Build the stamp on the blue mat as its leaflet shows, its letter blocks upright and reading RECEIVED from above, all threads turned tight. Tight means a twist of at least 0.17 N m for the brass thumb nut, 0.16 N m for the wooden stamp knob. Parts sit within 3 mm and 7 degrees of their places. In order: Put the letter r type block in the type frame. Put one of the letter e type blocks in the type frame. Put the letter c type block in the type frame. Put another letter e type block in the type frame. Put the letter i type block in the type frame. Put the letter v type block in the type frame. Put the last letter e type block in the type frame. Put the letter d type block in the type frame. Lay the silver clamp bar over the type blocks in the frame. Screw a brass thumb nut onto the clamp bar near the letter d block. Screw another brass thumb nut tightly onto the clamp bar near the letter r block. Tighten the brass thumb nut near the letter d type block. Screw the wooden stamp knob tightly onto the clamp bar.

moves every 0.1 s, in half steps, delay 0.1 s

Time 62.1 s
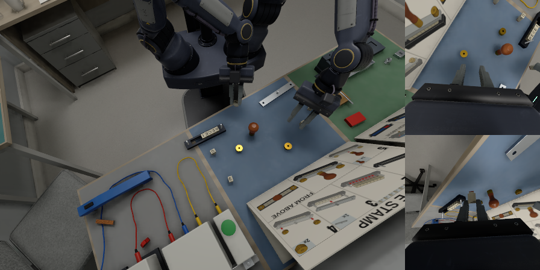C566 R510656347492580440595488472017e462553379 L558653323465588469420488559032e575555404

R386504443502562504500
R395502435498564504500
R407498424496564504500
R423502423494560504500
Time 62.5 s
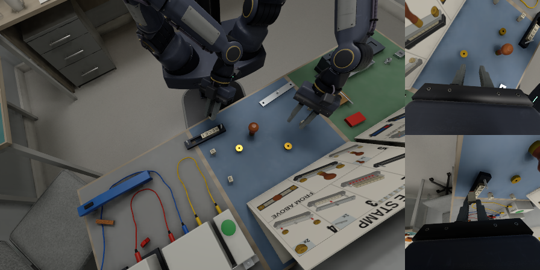C566 R486657334465580451573490432017e454553376 L558653323465588469420488559032e575555404

R437512430490558505500
R459524451490546505500
R483534479494522504500
R496530496496506502500
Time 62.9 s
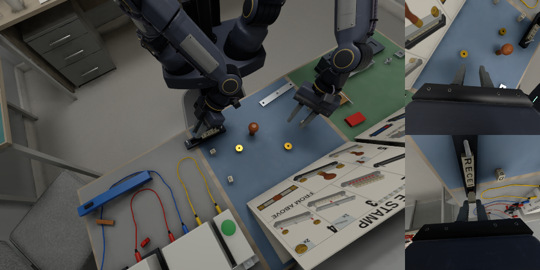C566 R475661321446576464543488411017e457558367 L558653323465588469420489559032e575555404

R500514502
hold
hold
hold
hold
